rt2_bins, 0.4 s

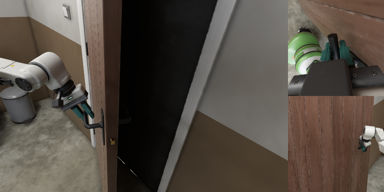R 382 -420 1006, -36 -34 -87, -40 -78 47, 20. Camera -68 -193 1442, 53 -64 -56, -72 -69 11

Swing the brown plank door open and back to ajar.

0 100 70 128 128 128 154 255
